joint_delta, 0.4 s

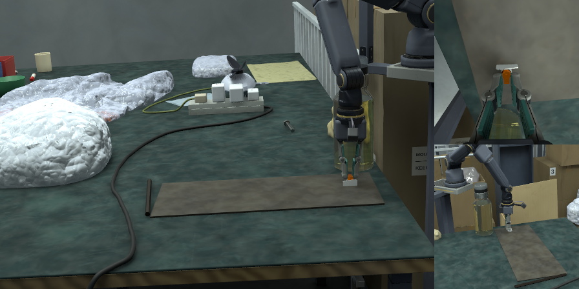R joints 30 62 36 116 -78 32 -155, 467 4 36, 0 -1 -100, 65 -76 1, 12. Camera 1756 906 581, -66 -70 -28, -71 70 -6

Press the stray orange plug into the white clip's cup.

R495507494496492496507497
